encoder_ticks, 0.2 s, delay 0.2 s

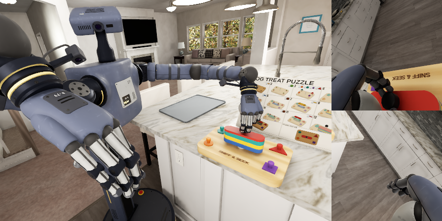R joints 45 124 -29 123 112 -58 14, 367 -439 1233, 0 0 -100, 100 0 0, 96, tips 15 -12 123, 21 106 124, 4 106 125, -13 107 122, -28 104 102. L joints 83 25 -80 67 109 -68 -48, 619 58 1050, 0 0 -100, -10 100 0, 26, tips 15 -26 124, 24 -67 125, 5 -67 125, -10 -42 56, -22 -42 51. Torso joints 760. Base. Camera 540 -584 1409, -35 85 -40, 94 34 -9
2562,3462,1713,3442,3325,1391,2213,96,15,-12,123,21,106,124,4,106,125,-13,107,122,-28,104,102,2997,2338,1133,2809,3284,1277,1497,26,15,-26,124,24,-67,125,5,-67,125,-10,-42,56,-22,-42,51,760,0,0,2048

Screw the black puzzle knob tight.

2562,3461,1713,3442,3325,1391,2213,96,15,-12,123,21,106,124,4,106,125,-13,107,122,-28,104,102,2994,2315,1146,2763,3307,1230,1415,35,15,-22,125,23,-72,125,5,-72,125,-10,-42,56,-21,-41,51,759,0,0,2048
